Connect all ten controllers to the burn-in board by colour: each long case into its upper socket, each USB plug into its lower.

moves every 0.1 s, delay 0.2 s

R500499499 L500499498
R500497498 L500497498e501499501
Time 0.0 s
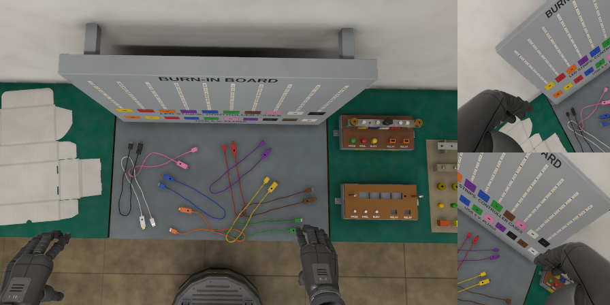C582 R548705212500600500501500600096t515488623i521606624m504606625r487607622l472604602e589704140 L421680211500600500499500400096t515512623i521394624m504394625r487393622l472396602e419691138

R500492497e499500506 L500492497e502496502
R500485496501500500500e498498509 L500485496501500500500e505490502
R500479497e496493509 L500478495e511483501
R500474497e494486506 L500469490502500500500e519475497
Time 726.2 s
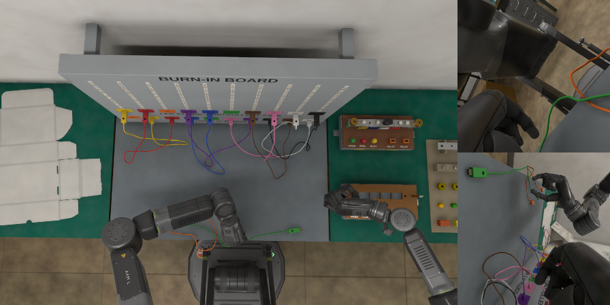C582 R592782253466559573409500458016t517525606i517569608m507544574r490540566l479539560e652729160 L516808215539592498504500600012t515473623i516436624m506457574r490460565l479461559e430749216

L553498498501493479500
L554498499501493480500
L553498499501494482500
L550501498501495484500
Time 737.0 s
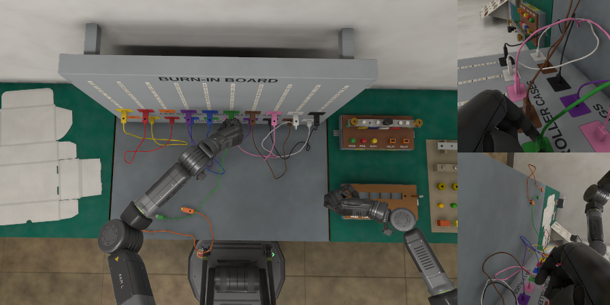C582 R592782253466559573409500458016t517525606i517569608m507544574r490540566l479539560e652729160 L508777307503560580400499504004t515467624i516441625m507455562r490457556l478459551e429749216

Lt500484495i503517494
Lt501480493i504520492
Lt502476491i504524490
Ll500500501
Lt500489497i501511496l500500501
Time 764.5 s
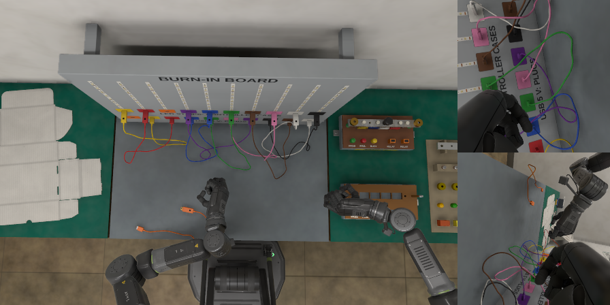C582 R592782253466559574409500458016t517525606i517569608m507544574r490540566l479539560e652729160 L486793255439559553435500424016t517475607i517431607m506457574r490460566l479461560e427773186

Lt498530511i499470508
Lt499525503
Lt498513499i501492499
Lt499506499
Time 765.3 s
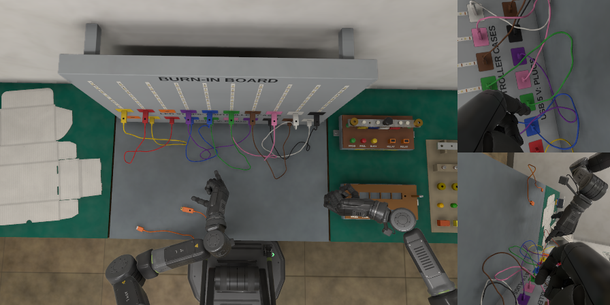C582 R592782253466559574409500458016t517525606i517569608m507544574r490540566l479539560e652729160 L486793255439559553435500424072t515512623i515395624m506457574r490460566l479461560e427773186

L501515472500488499500t500488500i500512500
L501518467500484499500t500487500i500512500
L499520465500481500500t500487500i500513500
L495522467500480500500t500487500i500513500
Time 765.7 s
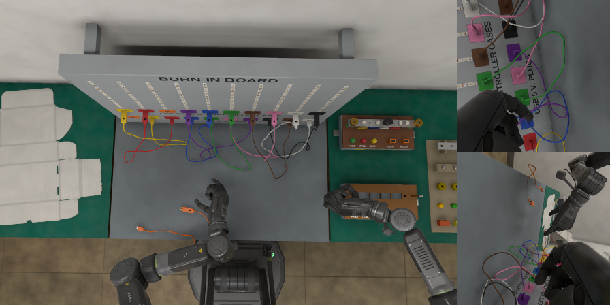C582 R592782253466559574409500458016t517525606i517569608m507544574r490540566l479539560e652729160 L486797249434559547442500419051t515498624i516408625m506457574r490460566l479461560e430777182

L488524472500479500500t500489500i500512500e520515472
L481524479500481500500t500491500i500511500e517513465
L475522488499485500500t500493500i500504500e510509466
L473518496499489500500t500498500i500504500
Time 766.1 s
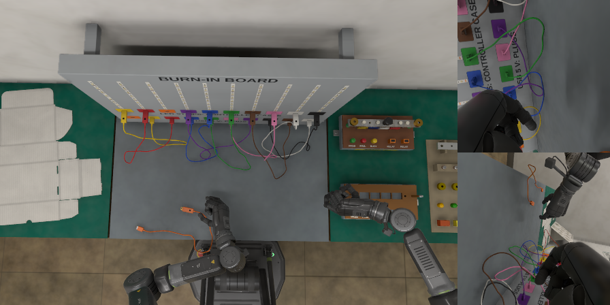C582 R592782253466559574409500458016t517525606i517569608m507544574r490540566l479539560e652729160 L484805235425559529465501406027t515482624i515423625m506457574r490460566l479461560e438783172

L475514502500494500500t500501500i500501500
L480510504t500493498i500510498m500500499r500500499l500500499
L488506503t500498500i499502500m500500501l501500500
Lt501491498i501507498m500500499l500500499
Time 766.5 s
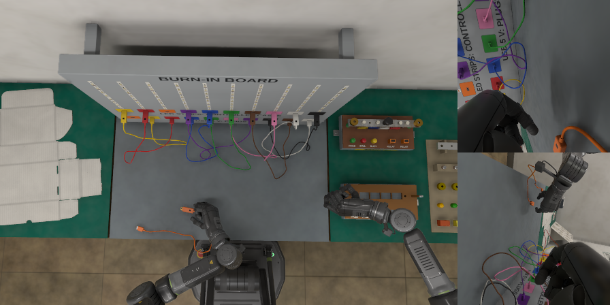C582 R592782253466559574409500458016t517525606i517569608m507544574r490540566l479539560e652729160 L475813232421559516481500402019t515477624i516429625m506457574r490460566l479461560e439785163

Lt500502501i500497501m500500501l500500501
hold
Li499496501r500500501
L499503500t500496500i500504500
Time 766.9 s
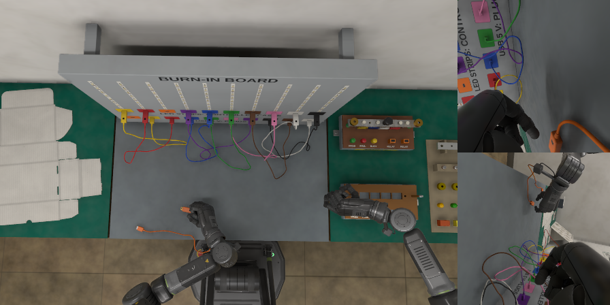C582 R592782253466559574409500458016t517525606i517569608m507544574r490540566l479539560e652729160 L472814232421559516481500402010t516471623i516435624m506457574r490460566l479461559e437784162

L498510501t500494500
L498514500
L499514500500501500500t500496500i500504500
L500510500t500496500i500504500
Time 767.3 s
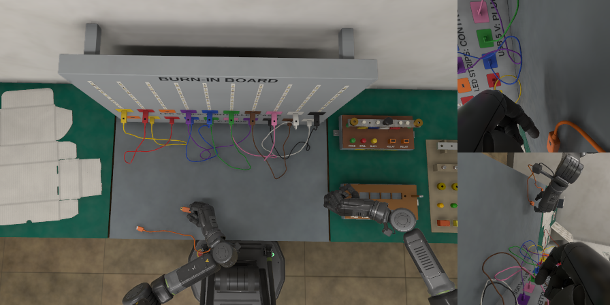C582 R592782253466559574409500458016t517525606i517569608m507544574r490540566l479539560e652729160 L472816232421559516481500402010t515471624i516435625m506457575r490460566l478461560e437784162

Lt500496500i499500500
Lt500499500i500502500l500500499
Lt501495498i501506498m500500498r500499499
Lt502490497i502512497m500500497r500500497l501500497
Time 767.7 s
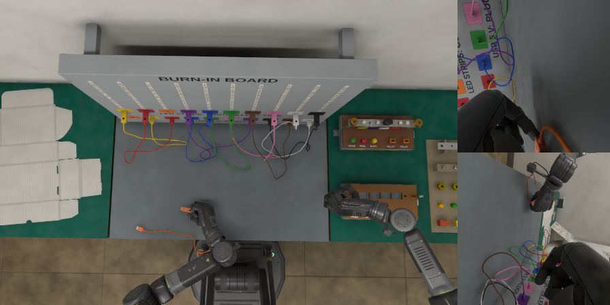C582 R592782253466559574409500458016t517525606i517569608m507544574r490540566l479539560e652729160 L472820232421559517480501402006t514467625i515437626m506457575r490460566l478461560e437784161

Lt502488496i502514496m500500497
Li502513496m500500497r500500497l501499497
Lt502487496i502513496m500500497r500500497
Lm500500497r500500497l500500498
Lm500500497r500500497l500500498
hold
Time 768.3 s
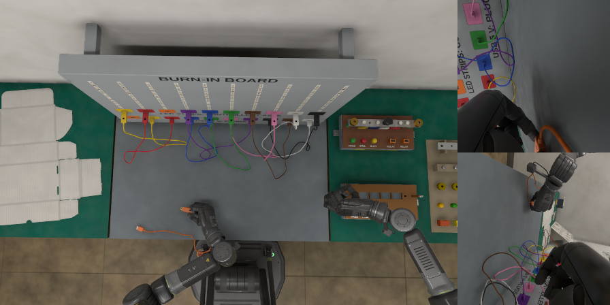C582 R592782253466559574409500458016t517525606i517569608m507544574r490540566l479539560e652729160 L472820232421559517480501402004t515466624i515438625m507456570r490460562l479460556e437784161

L499500501t503484495i503516494m500500497r500499497l500499498
L499494501t504474490i505526489m500500497l500499498
L499487500t505468486i506531485m500500497l500499498
L499479501t504471487i506528487m500499497r499499498l500499498
L499473501t503479492i504521492
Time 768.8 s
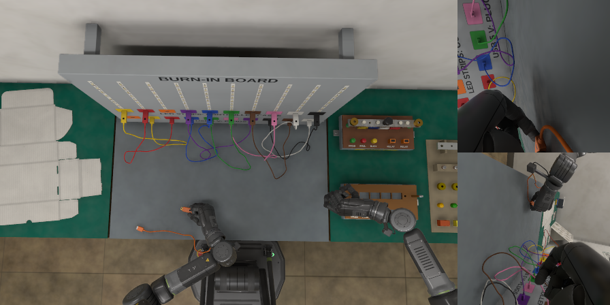C582 R592782253466559574409500458016t517525606i517569608m507544574r490540566l479539560e652729160 L472819232421559517480500402003t515466624i515439625m507456566r490459558l479459553e437784161

L499468501t502486495i503515495m500499498
L499464501r500499499e508503497
L498458505r500498499e519507490
L496454510e527508488
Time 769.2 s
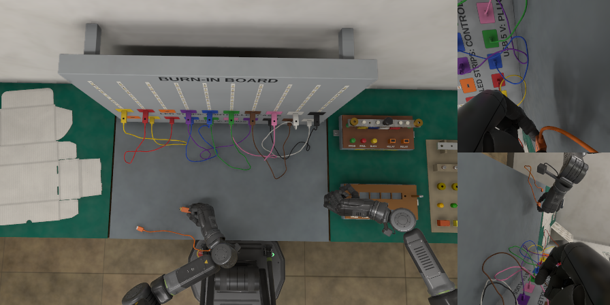C582 R592782253466559574409500458016t517525606i517569608m507544574r490540566l479539560e652729160 L472810233421559517480500402004t515466624i517439625m507455563r490459556l478458551e437784162

L493452519t502482494i502519493e526506504
L491454527t503479492i503522491e522502518
L490462530498502499500t503475490i504525489
L491471528495506498500t503477491i503523490
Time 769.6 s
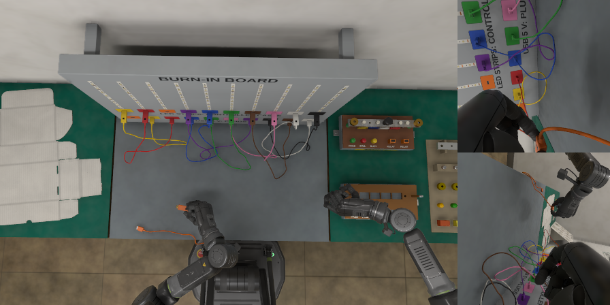C582 R592782253466559574409500458016t517525606i517569608m507544574r490540566l479539560e652729160 L471793236421559516480500402004t515466624i516439625m507455562r490457556l478458551e445787160

L492479525491510496500t502482494i502518493
L492481523489513494500t502483494i503516494
L493482521488514494500
L493482520488515494500t503480493i504520493
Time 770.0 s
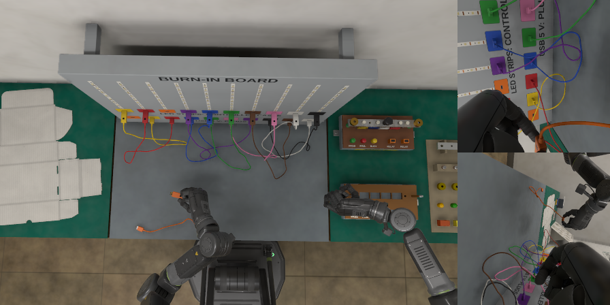C582 R592782253466559574409500458016t517525606i517569608m507544574r490540566l479539560e652729160 L467781247424562518473495404004t515466624i515439625m507455562r490457556l478458551e448786170

L493484520487516495500t503477491i504523491
L493484520487517496500t504474489i504526488
L493486519488518497500t504471487i502529486
L492486520489518498500t506468485i503532483
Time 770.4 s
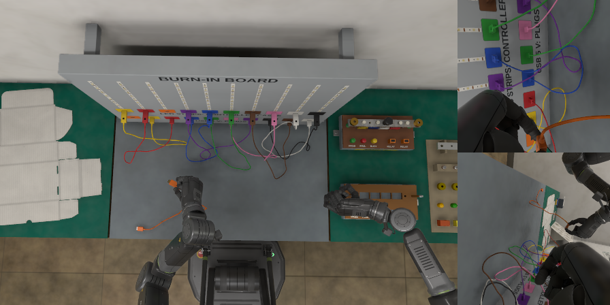C582 R592782253466559574409500458016t517525606i517569608m507544574r490540566l479539560e652729160 L465774255433571521454482413004t515466624i519439626m507455562r490457556l478458551e446782181

L491488521491519499500i505531484
L491489522494520499500
L490491522497521499500
L489492523499521500500
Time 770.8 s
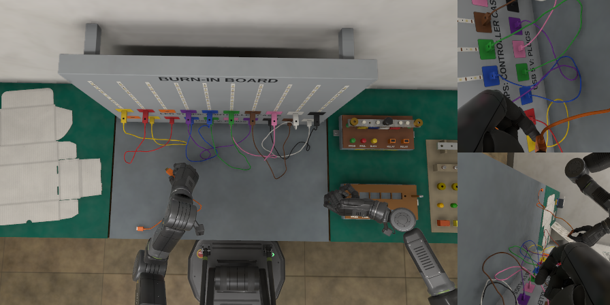C582 R592782253466559574409500458016t517525606i517569608m507544574r490540566l479539560e652729160 L463769263440576525434471431003t515466624i516439625m507455562r490457556l478458551e443777192

L488495523502520499500
L488497523506520498500
L488500522508519497500
L488502522510518496500
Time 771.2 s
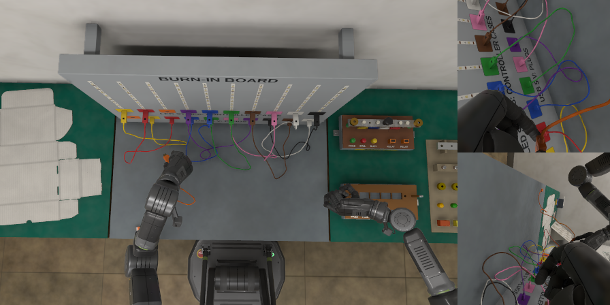C582 R592782253466559574409500458016t517525606i517569608m507544574r490540566l479539560e652729160 L459766273450577539417470453003t515465624i517439625m507455562r490457556l478458551e437772197

L489504522511518495500t505475490i503525489
L490505521512517494500t505483494i502517493l500500499e491503489
L490507522512516493500t504486495i500515494e494503491
L492509522512516492500t504485495e497502493
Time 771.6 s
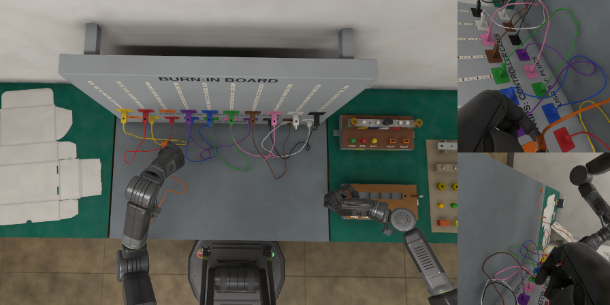C582 R592782253466559574409500458016t517525606i517569608m507544574r490540566l479539560e652729160 L456767283466573559406479472003t515465624i517439625m507455562r490457556l478458551e431771193

L494511523511515492500
L495513523510514492500
L496514522508510493500t500485495i502515495l500500501
L498513519506507495500
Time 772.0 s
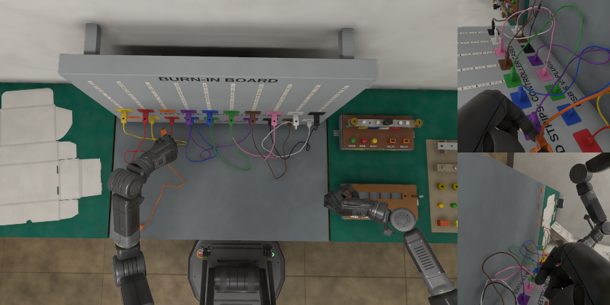C582 R592782253466559574409500458016t517525606i517569608m507544574r490540566l479539560e652729160 L454770292487565575401492491004t518466624i515439625m507455562r490457555l478458550e429772191

L499512515
L500509511
L500505506
L500502502
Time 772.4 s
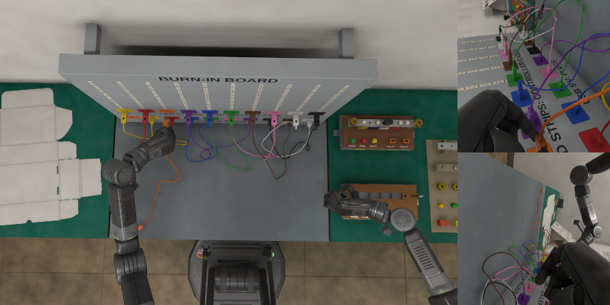C582 R592782253466559573409500458016t517525606i517569608m507544574r490540566l479539560e652729160 L453775301500559581400499501004t518466624i515439625m507455562r490457556l478458551e430771193

Lt499485495l501500500
hold
hold
hold
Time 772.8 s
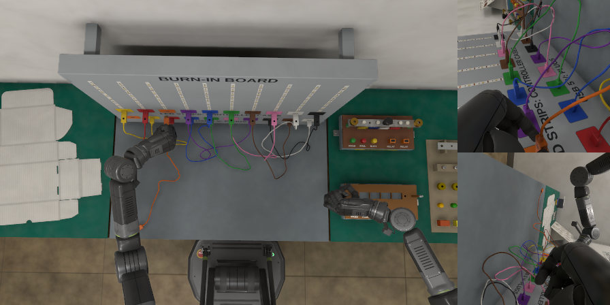C582 R592782253466559573409500458016t517525606i517569608m507544574r490540566l479539560e652729160 L454777302500559581400499501004t518466624i515439625m507455562r490457556l478458551e431771194

hold
L499498499
hold
hold
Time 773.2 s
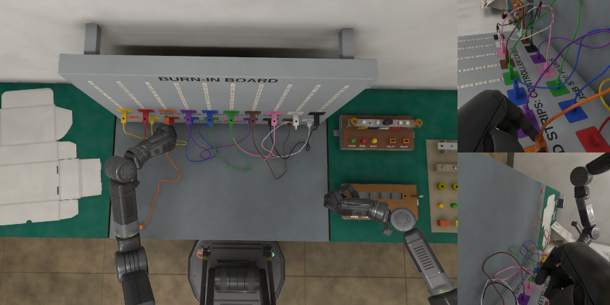C582 R592782253466559573409500458016t517525606i517569608m507544574r490540566l479539560e652729160 L454777302500559581400499501004t516466624i515439625m507455562r490457556l478458551e431771194

hold
L498499503499502500500
L498499506499504501500
L498498508499505501500
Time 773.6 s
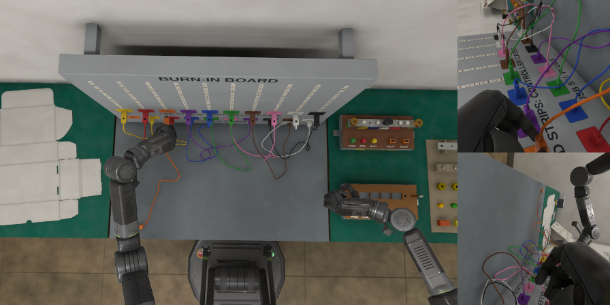C582 R592782253466559574409500458016t517525606i517569608m507544574r490540566l479539560e652729160 L454777302501559581400499502004t516466624i515439625m507455562r490457556l478458551e431770195

L499499507499504501500
L499499505t499486495
L500499504500501501500
L500499503500501503500
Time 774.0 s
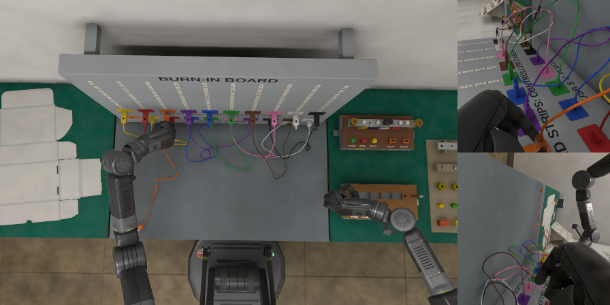C582 R592782253466559573409500458016t517525606i517569608m507544574r490540566l479539560e652729160 L453776305504560580400498507004t516466624i515439625m507455562r490457556l478458551e430768198

L500499503500501506500
L499499503500501509500
L500499504501502509500
L499499504500502501500t501482494i503519493
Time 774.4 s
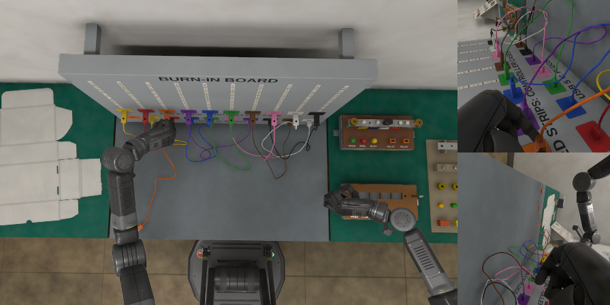C582 R592782253466559574409500458016t517525606i517569608m507544574r490540566l479539560e652729160 L454777306502561579401492508004t515466624i515439625m507455562r490457556l478458551e430766200

L497500504500502493500t501479492i504522491
L497500504500501494500t501476491i505525489
L498500505501500500500t501473489i505528487
Lt502470487i506531485
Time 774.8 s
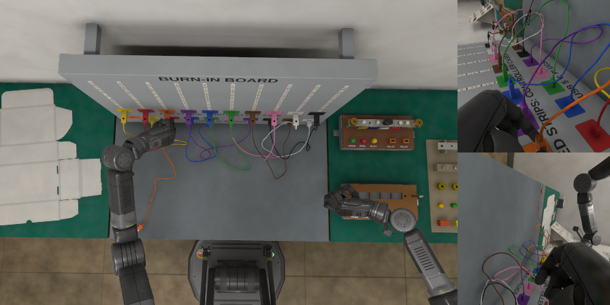C582 R592782253466559574409500458016t517525606i517569608m507544574r490540566l479539560e652729160 L453776307504561579401492511004t516466624i515439625m507455562r490457556l478458551e430765201

Lt502468485i506532484
L500499503500500500500
hold
hold
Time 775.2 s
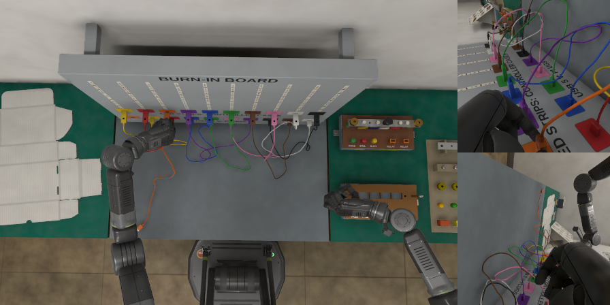C582 R592782253466559574409500458016t517525606i517569608m507544574r490540566l479539560e652729160 L453776307503560580401490511003t516466624i516440625m507455562r490457556l478458551e430765202

L499497505495500500500
L500496506491500500500
L500498506497500500500
L500503505507500500500
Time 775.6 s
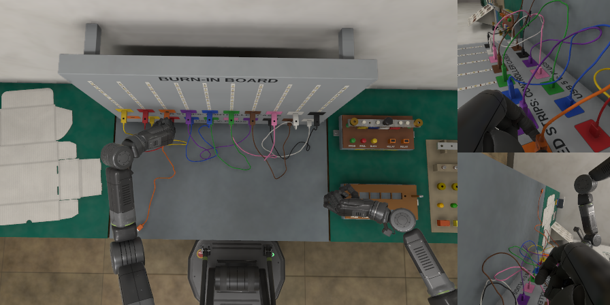C582 R592782253466559574409500458016t517525606i517569608m507544574r490540566l479539560e652729160 L453776307503564577401491512003t517465624i516439625m507455562r490457556l478458551e430764203

L499507505513500500500
L499506505513500500500
L499502506504499500500
L499498508496499500500
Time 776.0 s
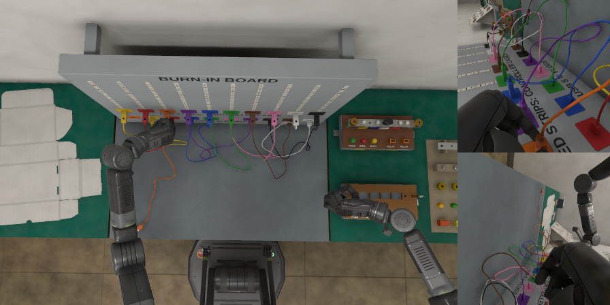C582 R592782253466559574409500458016t517525606i517569608m507544574r490540566l479539560e652729161 L453777307503558581401490511003t517465624i516439625m507455562r490457556l478458551e430765202

L500496508493499500500
hold
L499500506t500469486
hold
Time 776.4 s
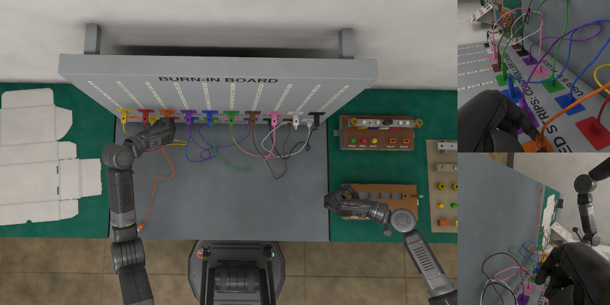C582 R592782253466559574409500458016t517525606i517569608m507544574r490540566l479539560e652729160 L453776308503561579401490511003t517465624i516439625m507455562r490457556l478458551e430764202

hold
hold
L500498507495500500500
L500496508492500500500
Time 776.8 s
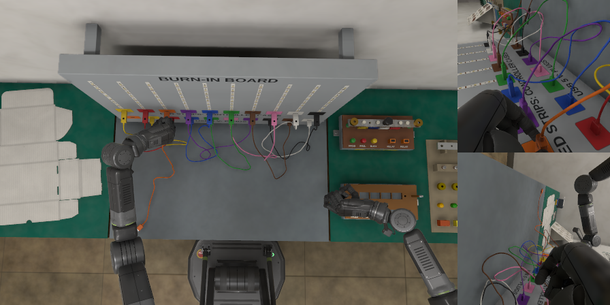C582 R592782253466559574409500458016t517525606i517569608m507544574r490540566l479539560e652729160 L453776308503561579401490511003t517465624i516439625m507455562r490457556l478458551e430764203

L499498507498500500500
L499504505507500500500
L499507504513500499500
L499506504513500499500
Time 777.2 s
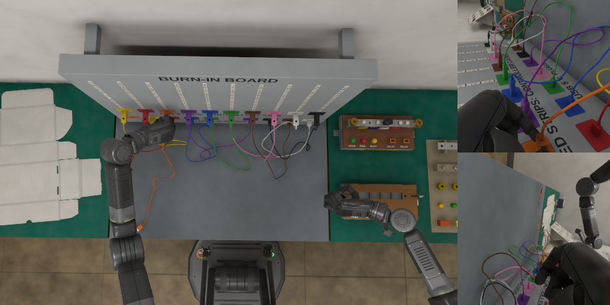C582 R592782253466559574409500458016t517525606i517569608m507544574r490540566l479539560e652729160 L453776308503565576401490512003t518465624i516439625m507455562r490457556l478458551e430761206

L499503506504499500500
L499499508494499500500
L499496509488499501500t499469486
L499495509488499500500
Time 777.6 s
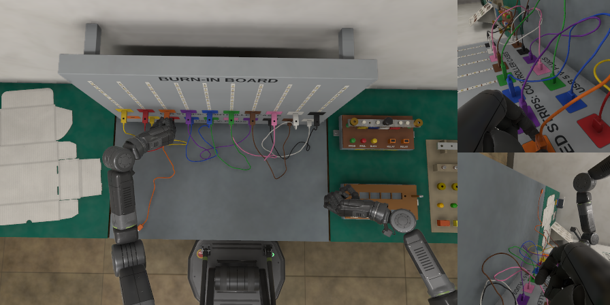C582 R592782252466559574409500458016t517525606i517569608m507544574r490540566l479539560e652729160 L453776308503557582401490511003t517465624i516439625m507455562r490457556l478458551e430766201

L499498508497500500500
L498503506507500500500e505507496
L497506505513500500500
L498506505513500499500
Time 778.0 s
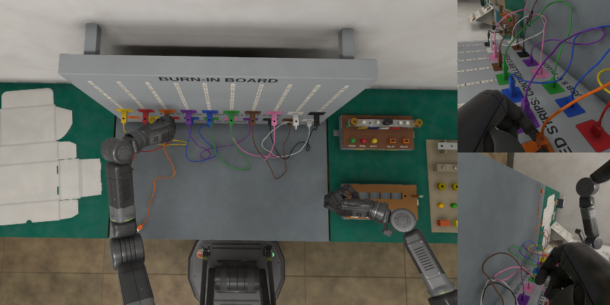C582 R592782253466559574409500458016t517525606i517569608m507544574r490540566l479539560e652729161 L454776309503565576401491512003t518465624i516439625m507455562r490457556l478458551e430761206

L498503507505500500500
L498500508495499500500
L498499508493499500500
Lt497470486
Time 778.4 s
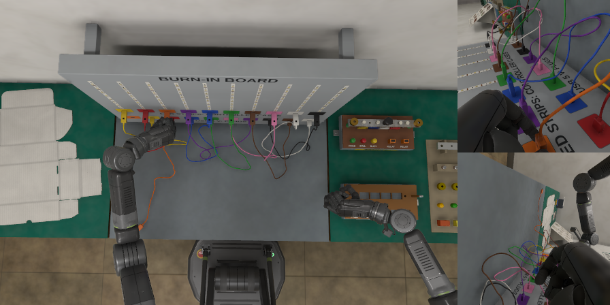C582 R592782252466559574409500458016t517525606i517569608m507544574r490540566l479539560e652729161 L454776308503556582401490511003t517465624i516439625m507455562r490457556l478458551e431766201

hold
hold
hold
hold
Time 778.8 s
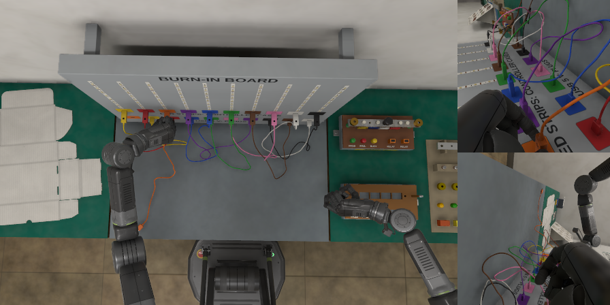C582 R592782253466559574409500458016t517525606i517569608m507544574r490540566l479539560e652729161 L453776309503561579401490511003t517465624i516439625m507455562r490457556l478458551e431764203

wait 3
L498498509495500500500
L498496510492500501500
L498498510498500500500
L498502508507499500500t502469485
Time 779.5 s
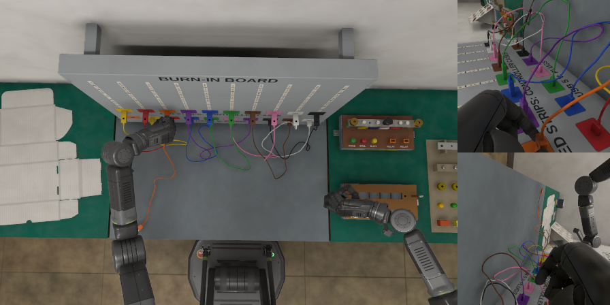C582 R592782252466559574409500458016t517525606i517569608m507544574r490540566l479539560e652729161 L453776309503566575401491512003t518465624i516439625m507455562r490457556l478458551e431762206

L498506507513499499500
L498506507514500500500
L498504508506500500500
L498500510495499500500
